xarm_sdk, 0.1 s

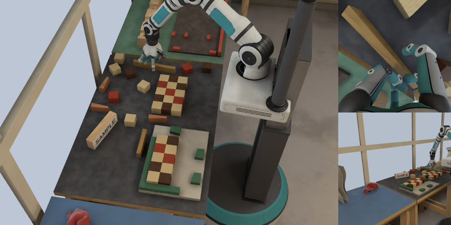R 594 -225 34, 0 0 -100, 100 -2 0, 39, tips 0 28 100, 39 -13 147, 16 22 109, -16 22 109, -38 -12 147. Base. Camera 96 1303 1467, 17 -63 -76, -97 -25 -1
arm.set_servo_cartesian([593.5, -224.9, 34.0, 179.9, -0.2, 88.7])
arm.set_gripper_position(209)
arm.move_thumb(0.0, 28.1, 99.9)
arm.move_index(38.8, -12.7, 146.8)
arm.move_middle(15.6, 21.9, 108.6)
arm.move_ring(-15.9, 22.0, 108.6)
arm.move_little(-38.4, -12.2, 147.0)
base.move(0.0, 0.0, 0.0)

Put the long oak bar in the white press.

arm.set_servo_cartesian([593.2, -224.4, 29.0, 179.8, -0.1, 88.7])
arm.set_gripper_position(208)
arm.move_index(38.2, -12.7, 146.0)
arm.move_middle(15.6, 21.9, 108.7)
arm.move_ring(-16.0, 22.1, 108.7)
arm.move_little(-38.4, -12.2, 146.9)
base.move(-0.1, 0.0, 0.0)
